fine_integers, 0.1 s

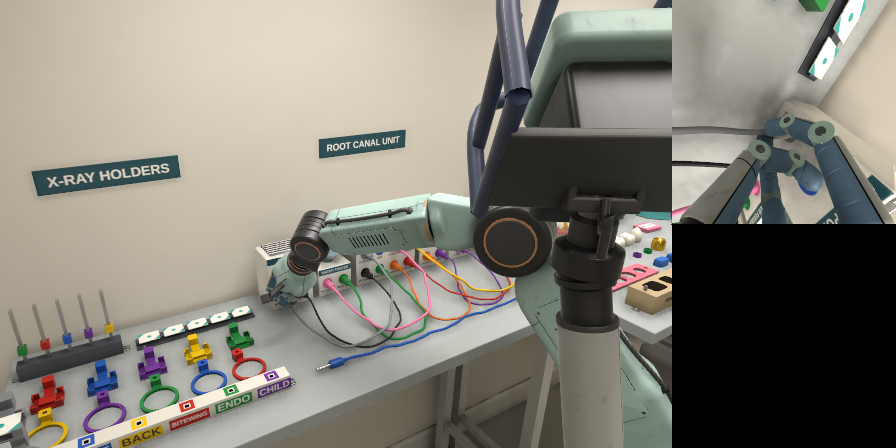R 641 279 45, 61 4 -79, 79 -4 61, 30, tips 0 28 100, 6 -18 135, -12 -18 137. Base. Camera -198 583 553, 83 -44 -36, -47 -88 -2
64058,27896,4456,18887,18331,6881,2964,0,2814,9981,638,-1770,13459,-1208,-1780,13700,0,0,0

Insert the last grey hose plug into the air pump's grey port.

64841,28009,4052,18632,18285,6611,1460,0,2771,9871,412,-1284,13643,-1014,-1380,13905,6,2,-2
